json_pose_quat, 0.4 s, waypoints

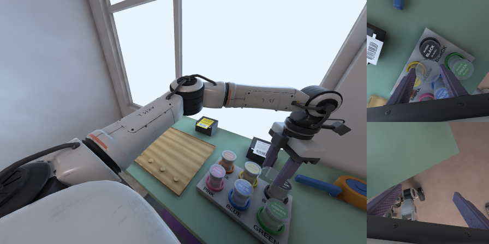R 330 -400 273, 0 -1 -100, -42 -91 1, 128. L 537 55 139, -1 0 -100, -71 -70 1, 59. Base. Camera 131 66 502, 58 63 -52, 73 -68 0
{"right": {"position": [0.330, -0.400, 0.273], "rotation": [0.003, 0.977, -0.215, 0.000], "gripper": 0.128}, "left": {"position": [0.537, 0.055, 0.139], "rotation": [0.001, 0.922, -0.388, -0.007], "gripper": 0.059}, "base": [0.000, 0.000, 0.000]}

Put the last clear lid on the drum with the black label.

{"right": {"rotation": [0.002, 0.977, -0.215, 0.000]}, "left": {"position": [0.553, 0.014, 0.139], "rotation": [0.000, 0.922, -0.388, -0.002], "gripper": 0.055}}
